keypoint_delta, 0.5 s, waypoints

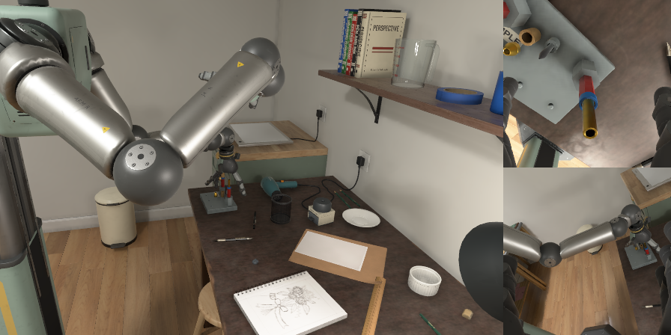R -50 166 944, -35 25 90, 89 38 24, 126, tips 0 -75 145, 23 74 147, 0 74 147, -23 74 147. L -75 666 1374, 7 100 6, 84 -3 -54, 126, tips 0 73 146, 23 -100 132, 0 -71 148, -23 -101 131. Base. Camera 1520, 1 38 92, 100 -3 0

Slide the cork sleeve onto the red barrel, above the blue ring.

R500500500 L499502504490502528502498481t500491499i500497497m500510499r500498498 B500500500
